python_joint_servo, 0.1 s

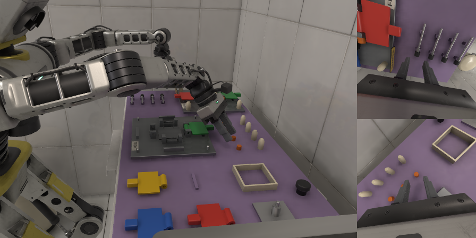R joints 104 -4 -121 56 80 -72 -82, 640 -40 58, 54 -31 -78, -54 -84 -4, 36. L joints 95 65 -89 88 -88 96 -66, 463 386 68, -1 0 -100, -100 0 1, 34. Torso joints 331. Base. Camera 378 -732 461, 13 89 -44, 99 -13 3
right.servo_j([1.810, -0.076, -2.110, 0.969, 1.390, -1.250, -1.439])
right.gripper.move(0.036)
left.servo_j([1.658, 1.134, -1.552, 1.544, -1.532, 1.675, -1.153])
left.gripper.move(0.034)
torso.move(0.331)
base.move(0.000, 0.000, 0.000)

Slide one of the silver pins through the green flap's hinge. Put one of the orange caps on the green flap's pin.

right.servo_j([1.812, -0.087, -2.137, 0.968, 1.385, -1.238, -1.471])
